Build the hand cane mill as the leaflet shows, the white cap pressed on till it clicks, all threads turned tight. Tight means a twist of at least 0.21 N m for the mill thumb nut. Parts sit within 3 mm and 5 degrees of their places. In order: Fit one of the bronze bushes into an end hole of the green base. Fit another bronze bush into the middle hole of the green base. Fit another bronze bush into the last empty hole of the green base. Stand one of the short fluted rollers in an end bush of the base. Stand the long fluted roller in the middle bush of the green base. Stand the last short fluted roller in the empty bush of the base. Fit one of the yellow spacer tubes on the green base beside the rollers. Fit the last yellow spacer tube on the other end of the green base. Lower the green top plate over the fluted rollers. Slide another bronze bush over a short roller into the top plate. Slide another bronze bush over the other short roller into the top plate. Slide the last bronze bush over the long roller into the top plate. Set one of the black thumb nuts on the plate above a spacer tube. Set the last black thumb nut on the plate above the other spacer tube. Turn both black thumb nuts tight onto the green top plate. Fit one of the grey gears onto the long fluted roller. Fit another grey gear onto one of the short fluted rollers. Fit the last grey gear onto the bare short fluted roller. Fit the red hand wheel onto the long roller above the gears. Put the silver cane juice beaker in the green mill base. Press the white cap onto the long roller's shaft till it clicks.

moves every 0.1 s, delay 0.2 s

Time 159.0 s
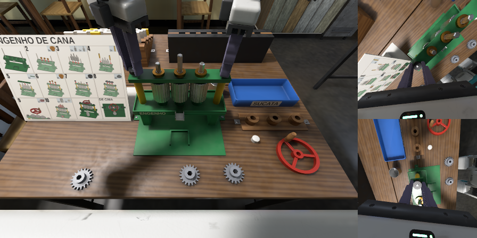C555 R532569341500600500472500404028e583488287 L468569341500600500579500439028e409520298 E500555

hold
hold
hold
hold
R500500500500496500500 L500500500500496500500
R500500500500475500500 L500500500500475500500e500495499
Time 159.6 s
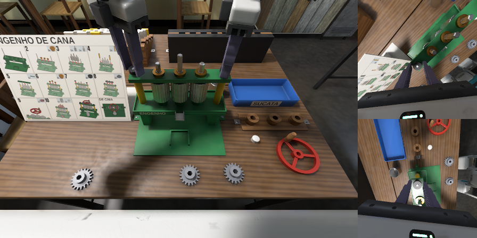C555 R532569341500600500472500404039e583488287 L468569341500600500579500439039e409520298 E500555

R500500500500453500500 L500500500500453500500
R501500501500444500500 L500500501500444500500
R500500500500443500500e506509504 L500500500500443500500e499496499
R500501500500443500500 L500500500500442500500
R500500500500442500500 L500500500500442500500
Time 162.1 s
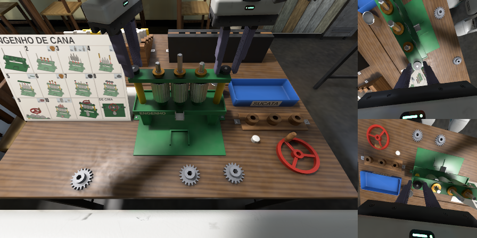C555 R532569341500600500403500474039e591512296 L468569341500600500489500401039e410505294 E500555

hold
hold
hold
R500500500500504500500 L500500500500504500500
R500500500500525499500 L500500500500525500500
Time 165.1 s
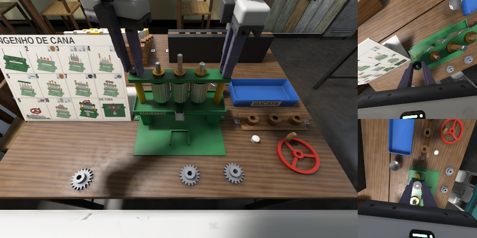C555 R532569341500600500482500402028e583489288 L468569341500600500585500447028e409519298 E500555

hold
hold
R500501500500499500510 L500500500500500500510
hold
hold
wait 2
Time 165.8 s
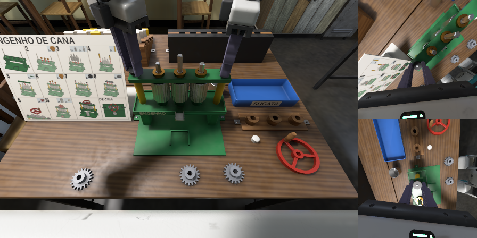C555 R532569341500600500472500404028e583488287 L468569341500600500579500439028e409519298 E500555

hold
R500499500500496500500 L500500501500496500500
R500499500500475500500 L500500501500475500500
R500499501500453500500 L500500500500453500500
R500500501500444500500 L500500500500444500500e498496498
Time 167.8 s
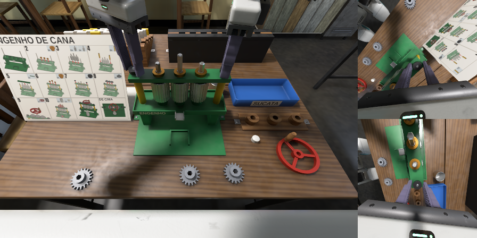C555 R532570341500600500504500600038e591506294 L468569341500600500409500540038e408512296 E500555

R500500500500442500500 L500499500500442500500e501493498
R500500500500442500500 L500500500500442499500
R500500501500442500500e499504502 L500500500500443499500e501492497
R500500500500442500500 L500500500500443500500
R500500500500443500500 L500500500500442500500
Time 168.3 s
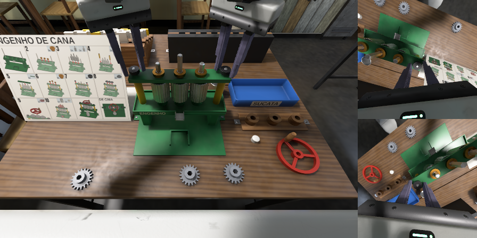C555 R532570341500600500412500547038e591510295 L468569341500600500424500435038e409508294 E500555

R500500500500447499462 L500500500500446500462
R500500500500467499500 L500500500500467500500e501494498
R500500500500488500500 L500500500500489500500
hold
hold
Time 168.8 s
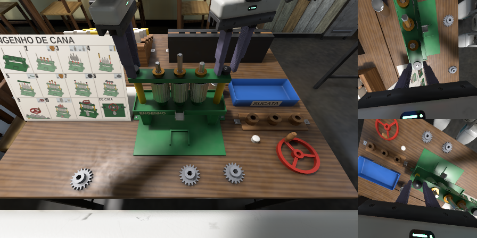C555 R532569341500600500406500465038e591512296 L468569341500600500498500400038e409505294 E500555

hold
R500500500500505500500 L500500500500504500500
R500500500500525500500 L500500500500525500500
R500500500500547500500e500493498 L500500500500547500500
R500500500500556500500 L500500500500556500500
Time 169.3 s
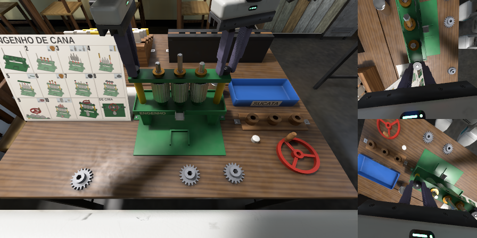C555 R532569341500600500404500472028e591512296 L468569341500600500490500400028e409506294 E500555

R500501500500558500500 L500500500500557500500e499506502
R500501500500558500500 L500500500500558500500
R500501500500558500500 L500500500500558500500
R500501500500558500500e499491497 L500500500500558500500e500505502
R500501500500558500500 L500501500500558500500
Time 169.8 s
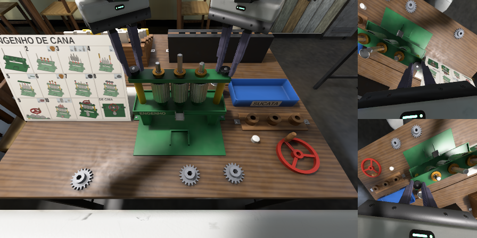C555 R532569341500600500430500571028e591509295 L468569341500600500408500461028e408510295 E500555

R500501500500558500500 L500501500500558500500
R500501500500557500500 L500501500500558500500e499506501
R500501500500557500500 L500501500500558500500
R500501500500558500500e498491497 L500501500500558500500
R500501500500558500500 L500501500500558500500
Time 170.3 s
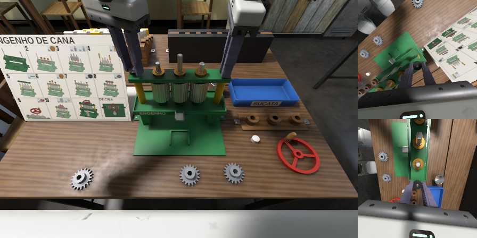C554 R532569341500600500533500594028e590505294 L468569341500600500425500566028e408513296 E500555

R500501500500558500500 L500501500500558500500e500503501
R500501500500558500500 L500501500500558500500
R500501500500558500500e496489496 L499501500500558500500
R500501501500558500500 L499501500500558500500
R500501501500558500500 L499501500500557500500e499503500
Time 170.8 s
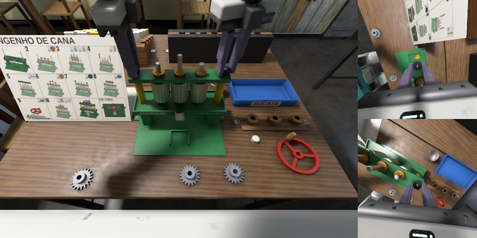C554 R532570341500600500599500512028e589499292 L468569341500600500526500597028e409516297 E500555

R500501500500558500500 L500501500500557500500
R500501500500558500500 L500501500500558500500
R500501500500558500500 L500501500500558500500e499503500
R500501500500558500500 L500501501500558500500
R500501500500557500500e492487494 L500501501500558500500
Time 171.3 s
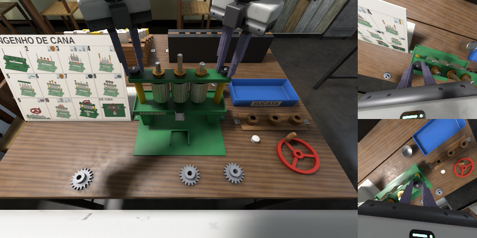C555 R532570341500600500554500416028e586494290 L468569341500600500598500520028e409518298 E500555

R500501500500553500500 L500501501500554500500
R500501500500533500500 L500501501500533500500
R500501500500511500500 L500501500500511500500
R500501500500502500500
hold
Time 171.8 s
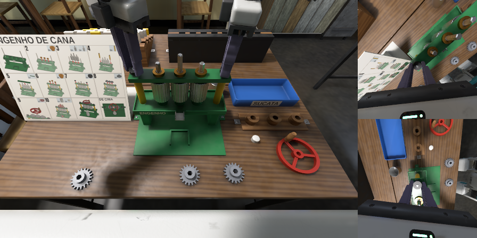C554 R532570341500600500473500404028e583489287 L468569341499600500579500439028e409520298 E500555

hold
R501501500500499500511 L500501501500500500511
hold
hold
R500500501
R500499501500496500500 L500500500500496500500
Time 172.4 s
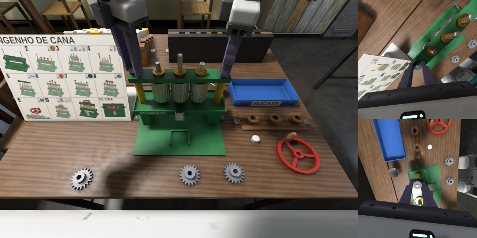C554 R532570341500600500472500404039e584489287 L468569341499600500579500439037e409520298 E500555

R500499500500475500500 L500499499500475500500e498495498
R500500500500453500500 L500499500500453500500
R499500500500444500500 L500499500500444500500
R500500500501442500500 L500500500500443500500e498496498
R500500500501442500500 L500500500500442500500
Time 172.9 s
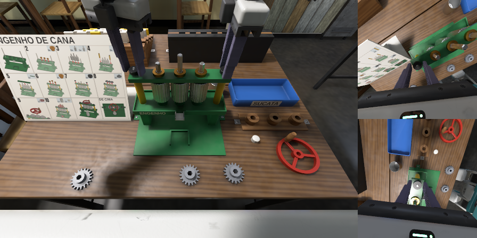C555 R532570341500600500520500402039e586493289 L468569341500600500599500483039e409519298 E500555

R500500500500442500500 L501500500500442500500
R500500500500442500500e503509504 L500501500500442500500e499495498
R500501500500443500500 L500500500500442500500
R500500500500443500500 L500499500500442500500
R500500501500442500500 L500500500500442500500e500495499
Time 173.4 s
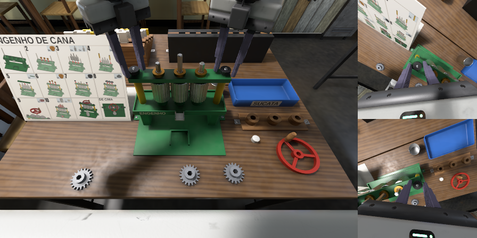C555 R532570341500600500597500475039e589499291 L468569341500600500559500581039e408516297 E500555

R500501500500442500500 L500500500500443500500
R500500500500442500500 L500500500500443500500
R500500500500442500500e502506502 L500500500500442500500e500494499
R500500500500442500500 L500500500500442500500
R500500500500442500500 L500500500500442500500e500493498
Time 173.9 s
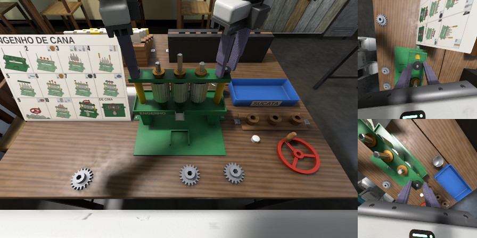C555 R532570341500600500565500576039e590504293 L468569341500600500453500588039e408514296 E500555

R500500500500443500500 L500500500500442500500
R500500500500443500500 L500500500500442500500
R500500500500442500500 L500500500500442499500e500494498
R500500500500442500500 L500500500500442499500
R500500500500442500500e500503501 L500500500500442500500
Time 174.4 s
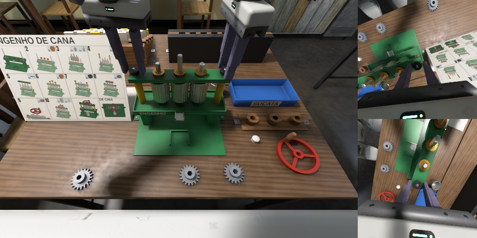C555 R532570341500600500460500592039e591509295 L468570341500600501400500497039e408511295 E500555

R500501500500442500500 L500500500499443500500e502492498
R500500500500442500500 L500500500500443499500
R500500500500442499500 L500500500500442500500
R500500500500447499461 L500500500500446500461e502492498
R500500500500467500500 L500500500500467500500
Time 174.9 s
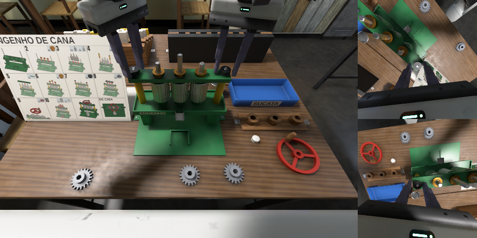C555 R532570341500600500400500504039e591512296 L468570341500600500459500409039e409507294 E500555

L500500500500489500500
hold
L500500500
hold
R500500500500504500500 L500500500500504500500
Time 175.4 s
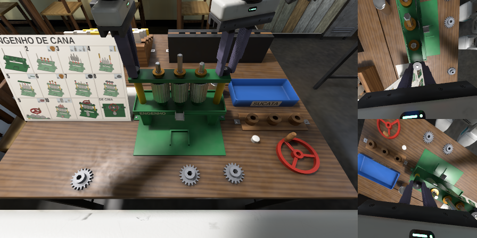C555 R532570341500600500406500465028e592513296 L468570341500600500499500400027e409506294 E500555

R500501500500523500500 L500500500500523500500
R500501500500543500500 L500500500500543500500
R500501500500552500500 L500500500500552500500e498505501
R500501500500553500500 L500500500500554500500
R500501500500553500500e498492498 L500500500500554500500
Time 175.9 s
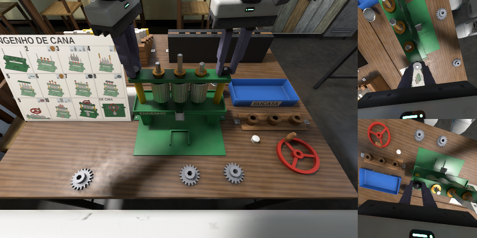C555 R532570341500600500400500509027e592512295 L468570341500600500455500411027e409508295 E500555

R500501500500554500500 L500500500500553500500
R500501500500554500500 L500500500500553500500e499505501
R500501500500554500500 L500500500500554500500
R500501500500554500500 L500500500500554500500
R500501500500553500500e498492498 L500500500500554500500e499504501
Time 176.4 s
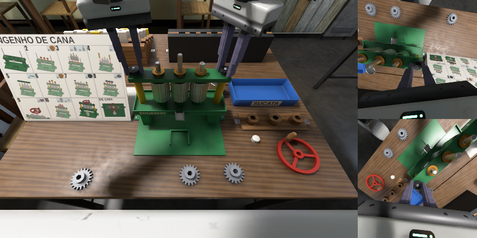C555 R532570341500600500457500590027e591508294 L468569341500600500400500493027e408511296 E500555

R500501500500553500500 L500500500500554500500
R500501500500554500500 L500500500500553500500
R500501500500554500500 L500500500500553500500e500504501
R500501500500553500500 L500500500500554500500
R500501500500553500500e497490497 L500500500500554500500
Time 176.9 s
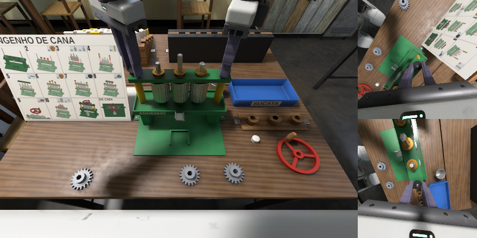C555 R532570341500600500556500583027e590504293 L468570341500600500443500582027e408514296 E500555

R500501500500554500500 L500500500500554500500
R500501500500554500500 L500500500500554500500e501502501
R500501500500554500500 L500500500500553500500
R500501500500554500500 L499500500500554500500
R500501500500555500500e496489496 L500500500500556500500e501503501
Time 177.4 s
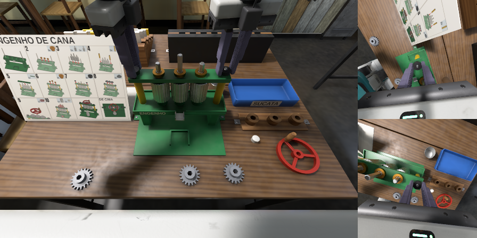C555 R532570341500600500600500496028e589499292 L468570341500600500540500591027e408517297 E500555

R500501501500556500500 L501500500500556500500
R500500500500551500500 L500500500500551500500
R500500500500532500500 L500500500500532500500
R500500500500512500500 L500500500500512500500
hold
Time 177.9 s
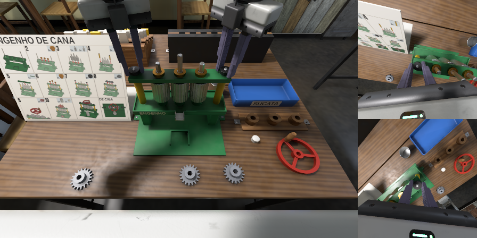C555 R532570341500600500554500416029e587495290 L468570341500600499598500519028e409519298 E500555

hold
L500500500501522500500e500498500
L500500500501539500500
L500500499500529500500
L500500500500512500500
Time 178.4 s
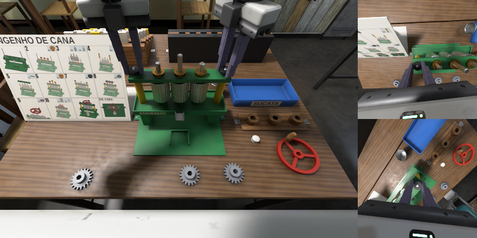C555 R532570341500600500550500413028e587495290 L468570341500600500600500494029e409519298 E500555

hold
L500500500500501500500
L500500500500504500500
L500500500500522500500
L500500500500537500500
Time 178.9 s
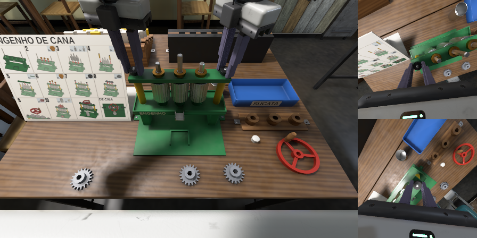C555 R532570341500600500550500413028e587495290 L468570341500600500597500476028e409519298 E500555

L500501500500527500500e500499500
L499501500500511500500
hold
hold
R500500500500500500511 L499500500500501501510
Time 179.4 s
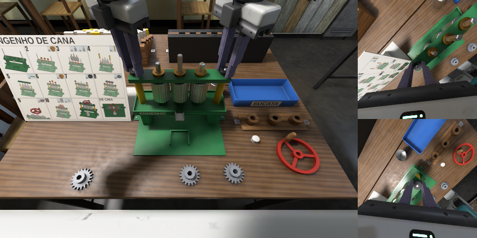C555 R532570341500600500550500413028e587495290 L468570341500600500582500443028e408520298 E500555

hold
hold
L499500500500501500500
hold
hold
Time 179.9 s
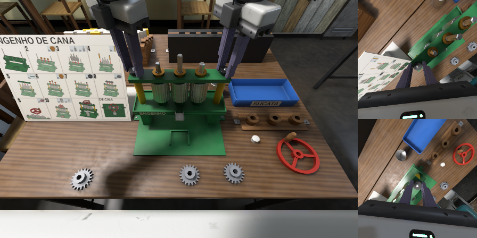C555 R532570341500600500550500413039e587495290 L468570341500600500582500442038e409520298 E500555

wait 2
R500491500 L500492500
R501482499 L501483499500500500516
R507475495500498500500 L505478492
R515474490500496499500 L510479484e503483497
R529480480500494499500 L519490471e502482496
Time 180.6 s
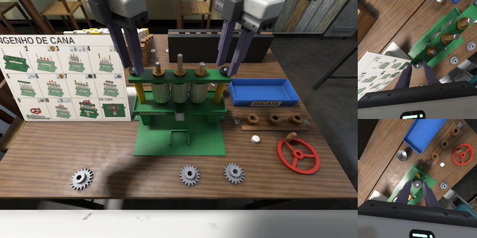C555 R532565340499600500550500414039e588492288 L468565340500600500581500442038e410517298 E500555

R541490470500492500500 L527505460e503492499
R547500466500492500500 L531518455e505503503
R548508465499493500500 L532526455e510507506
R548514466499493500500 L530532458e513509507
R548516466499493499500 L529536460e516511508
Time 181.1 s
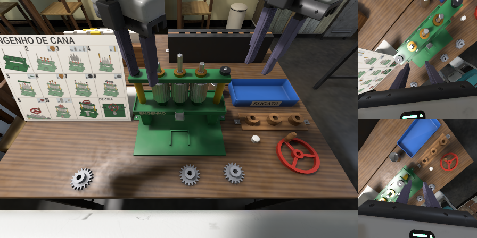C554 R552558326500600501561501421039e610493272 L481566321499600501581501442054e412514298 E500555

R548517466499493499500 L529539461e519512509
R547518466499492499500 L528540462e523516510
R545518467499492499500 L526543464e525524510
R541516471499493499500 L524544467e526528509
R531510478499495499500 L522544471e525526507
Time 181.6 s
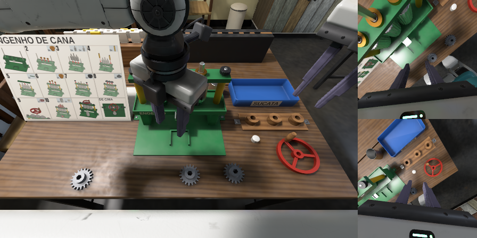C554 R578567307500600501572501431039e631511250 L497587299499600501581501442054e424522303 E500555

R520505486499496499500 L519543475
R510503494 L513538481
L508531488
L504521495
L501513499
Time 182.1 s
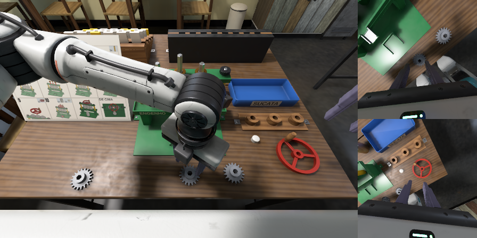C555 R591572299500600500577500436039e635520241 L507610285500600500581501442054e436535305 E500555

L500506500
hold
hold
L500500500
L500501500
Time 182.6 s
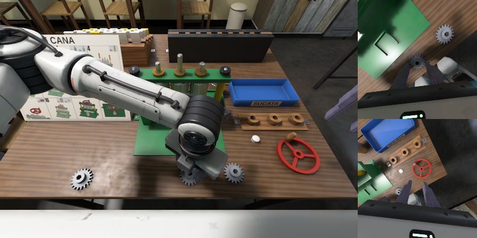C555 R591572299501600500577499436039e635520241 L508615284500600500581500442054e437537305 E500555

L500509500
L499516500499501500500
L499516500
L500512501
L500507500
hold
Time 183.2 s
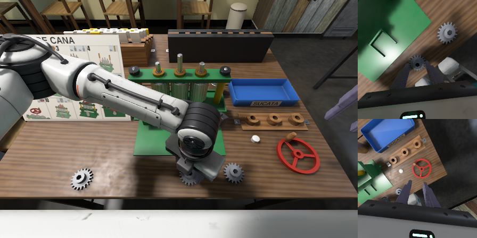C555 R591572299501600500577499436039e635520241 L508621284500600499581500441054e437541305 E500555

L500500500
L500500500500500500460
L500500500500500500460
L500500500500500500460
L500500500500500500460
L500500500500500500469
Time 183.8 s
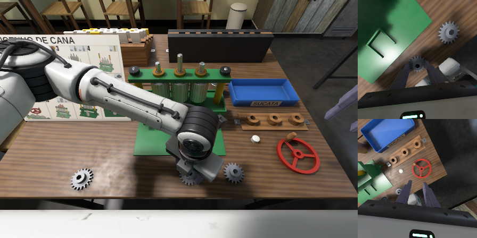C555 R591572299501600500577499436039e635520241 L508623284500600499581500441042e437541305 E500555

hold
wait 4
L500491501
L500479502500499500500
L500463506500496500500
L499449510500493500500
